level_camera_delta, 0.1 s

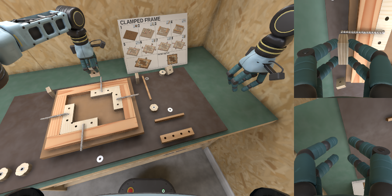R 343 331 320, 0 100 0, -100 0 -1, 17, tips 19 -17 131, 19 17 132, -19 16 131, -19 -16 131. L -267 384 480, 0 100 -1, 26 -1 -97, 12, tips 19 14 131, 19 -14 131, -19 -14 131, -19 15 131. Base. Head 0 52. Camera 528, 0 79 61, 100 0 0

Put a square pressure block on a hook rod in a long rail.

R500500500500500500501i500500500m500500500r500499500 L504526519501501500488t500487495i500520491m500520491r500482492 B500500500 E500500
